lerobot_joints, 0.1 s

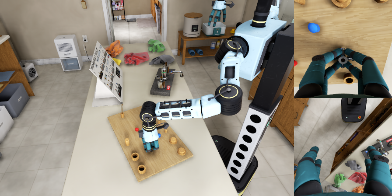R joints -21 133 52 114 -45 91 142, 363 -192 369, 0 0 -100, 0 100 0, 112, tips 19 -66 131, 19 66 131, -19 66 131, -19 -66 131. L joints 110 127 -118 88 78 -77 -61, 166 664 26, 0 0 -100, -90 44 0, 4, tips 18 11 130, 19 -10 131, -19 -11 131, -19 10 131. Torso joints 730. Base. Camera -259 1073 767, 58 -55 -61, -71 -70 -4
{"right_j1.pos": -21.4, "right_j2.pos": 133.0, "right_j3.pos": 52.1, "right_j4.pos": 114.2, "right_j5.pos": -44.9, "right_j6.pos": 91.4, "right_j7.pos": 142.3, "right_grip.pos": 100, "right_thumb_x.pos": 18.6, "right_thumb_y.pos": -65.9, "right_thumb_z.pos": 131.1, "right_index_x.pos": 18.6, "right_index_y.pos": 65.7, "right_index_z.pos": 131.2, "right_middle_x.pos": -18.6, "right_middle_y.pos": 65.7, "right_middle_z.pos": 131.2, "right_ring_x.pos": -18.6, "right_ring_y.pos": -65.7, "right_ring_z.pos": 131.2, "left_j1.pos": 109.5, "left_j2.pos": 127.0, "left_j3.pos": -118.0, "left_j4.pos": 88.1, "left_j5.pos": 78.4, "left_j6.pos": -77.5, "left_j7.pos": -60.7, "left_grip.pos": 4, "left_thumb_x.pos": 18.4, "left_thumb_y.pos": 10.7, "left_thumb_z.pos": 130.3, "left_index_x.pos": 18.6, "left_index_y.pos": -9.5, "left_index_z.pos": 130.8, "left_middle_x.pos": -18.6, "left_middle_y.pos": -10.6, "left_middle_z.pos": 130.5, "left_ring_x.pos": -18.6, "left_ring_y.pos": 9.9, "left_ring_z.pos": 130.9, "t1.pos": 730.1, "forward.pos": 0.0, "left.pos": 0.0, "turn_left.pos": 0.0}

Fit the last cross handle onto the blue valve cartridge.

{"right_j1.pos": -21.4, "right_j2.pos": 132.9, "right_j3.pos": 52.1, "right_j4.pos": 114.3, "right_j5.pos": -44.9, "right_j6.pos": 91.5, "right_j7.pos": 142.2, "right_grip.pos": 100, "right_thumb_x.pos": 18.6, "right_thumb_y.pos": -65.8, "right_thumb_z.pos": 131.2, "right_index_x.pos": 18.6, "right_index_y.pos": 65.7, "right_index_z.pos": 131.2, "right_middle_x.pos": -18.6, "right_middle_y.pos": 65.7, "right_middle_z.pos": 131.2, "right_ring_x.pos": -18.6, "right_ring_y.pos": -65.7, "right_ring_z.pos": 131.2, "left_j1.pos": 107.6, "left_j2.pos": 127.8, "left_j3.pos": -112.7, "left_j4.pos": 91.1, "left_j5.pos": 78.9, "left_j6.pos": -81.5, "left_j7.pos": -60.1, "left_grip.pos": 0, "left_thumb_x.pos": 18.5, "left_thumb_y.pos": 6.2, "left_thumb_z.pos": 128.4, "left_index_x.pos": 18.6, "left_index_y.pos": -2.2, "left_index_z.pos": 127.7, "left_middle_x.pos": -18.6, "left_middle_y.pos": -3.3, "left_middle_z.pos": 127.5, "left_ring_x.pos": -18.6, "left_ring_y.pos": 1.9, "left_ring_z.pos": 127.7, "t1.pos": 730.2, "forward.pos": 0.0, "left.pos": 0.0, "turn_left.pos": 0.0}
